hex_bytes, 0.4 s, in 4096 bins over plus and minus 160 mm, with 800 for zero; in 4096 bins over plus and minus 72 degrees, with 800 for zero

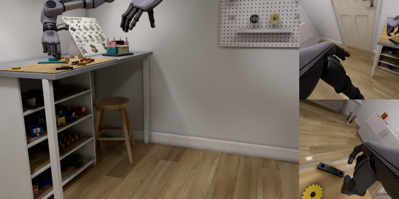R -434 146 1362, 0 100 0, 34 0 -94, 17, tips 16 24 109, 23 69 110, 5 43 74, -11 40 66, -27 38 59. L -41 -5 1105, -16 91 39, 90 -3 44, 96, tips 15 12 123, 26 -105 124, 5 -106 125, -16 -106 122, -40 -102 103. Base. Camera 998, 0 24 97, 100 1 0

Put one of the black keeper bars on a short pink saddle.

80783D8447FB8007B7D22800800800800800800800800800800800800800800800800800800800800800000800800800800800800800800800800800800800800800800800800
